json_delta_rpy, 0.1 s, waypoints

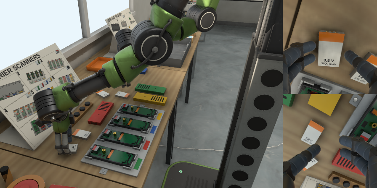R 452 -7 106, 0 0 -100, -56 83 0, 30, tips 0 -24 145, 12 23 146, -12 23 146. L 523 376 26, -1 0 -100, 38 -92 0, 47, tips 0 33 146, 12 -31 147, -12 -31 147. Base. Camera 61 880 623, 28 -81 -52, -95 -33 0

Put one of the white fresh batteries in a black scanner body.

{"right": {"position": {"x": 0.0, "y": -0.4, "z": -0.1}, "grip": 0.23, "thumb": {"thumb_x": 0.0, "thumb_y": 0.1, "thumb_z": 0.0}, "index": {"index_x": 0.0, "index_y": 0.4, "index_z": 0.1}, "middle": {"middle_x": 0.0, "middle_y": 0.3, "middle_z": 0.7}}, "left": {"position": {"x": 0.5, "y": 0.3, "z": -10.4}, "rotation": {"roll": 0.1, "pitch": -0.6, "yaw": -0.3}, "grip": 0.38, "thumb": {"thumb_x": 0.0, "thumb_y": 0.6, "thumb_z": -0.1}, "index": {"index_x": 0.0, "index_y": -0.7, "index_z": -0.1}, "middle": {"middle_x": 0.0, "middle_y": -0.8, "middle_z": -0.1}}, "base": {"forward": -0.2, "left": 0.1, "turn_left": 0.0}}
